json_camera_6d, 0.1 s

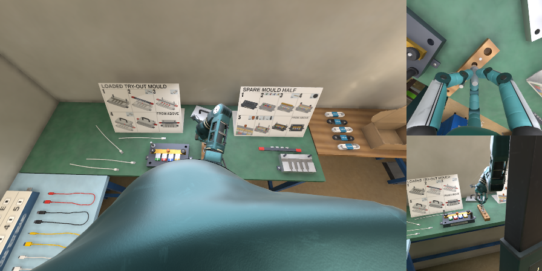R 12 24 867, 0 46 89, 98 -17 9, 7, tips 0 -11 151, 11 6 152, -10 6 152. Base. Camera 861, 0 -46 -89
{"arm": {"position": [0.012, 0.024, 0.867], "rotation": [-0.193, -0.870, 0.454, 0.981, -0.170, 0.090], "gripper": 0.007, "thumb": [0.000, -0.011, 0.151], "index": [0.011, 0.006, 0.152], "middle": [-0.010, 0.006, 0.152]}, "base": [0.000, 0.000, 0.000]}

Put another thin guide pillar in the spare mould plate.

{"arm": {"position": [0.011, 0.021, 0.860], "rotation": [-0.193, -0.885, 0.423, 0.981, -0.173, 0.084], "gripper": 0.020, "thumb": [0.000, 0.011, 0.136], "index": [-0.019, -0.012, 0.127], "middle": [0.019, -0.011, 0.128]}, "base": [0.000, 0.000, 0.000]}
